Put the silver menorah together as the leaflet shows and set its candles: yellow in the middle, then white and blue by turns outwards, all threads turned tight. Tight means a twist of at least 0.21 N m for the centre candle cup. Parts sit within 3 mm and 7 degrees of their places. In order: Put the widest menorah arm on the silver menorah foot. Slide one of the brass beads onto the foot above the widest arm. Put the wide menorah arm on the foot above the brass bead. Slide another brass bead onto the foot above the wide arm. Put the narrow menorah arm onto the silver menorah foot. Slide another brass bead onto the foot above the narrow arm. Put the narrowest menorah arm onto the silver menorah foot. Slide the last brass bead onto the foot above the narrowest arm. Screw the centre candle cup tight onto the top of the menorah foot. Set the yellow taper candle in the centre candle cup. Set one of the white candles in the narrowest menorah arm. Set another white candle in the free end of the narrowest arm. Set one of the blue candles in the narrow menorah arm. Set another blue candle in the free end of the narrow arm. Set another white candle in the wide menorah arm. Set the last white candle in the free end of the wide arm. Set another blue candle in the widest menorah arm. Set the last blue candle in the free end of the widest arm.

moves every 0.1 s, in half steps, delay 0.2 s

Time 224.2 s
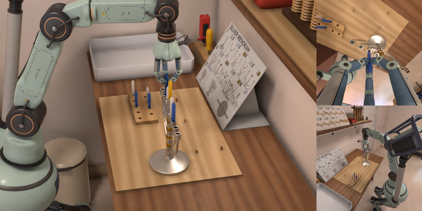C533 R506724632499600500516500401007t500489646i510505646m490506646e421674636

hold
R500502500
R500508502498500500500
R502510502
R502512500
R500512498t500509495m512491491
R498512498
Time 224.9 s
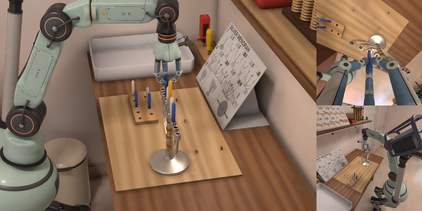C533 R506726632499600499516499401007t500489646i510505646m490506646e421674636

R500510500
R500510500
R500512500
R500512500
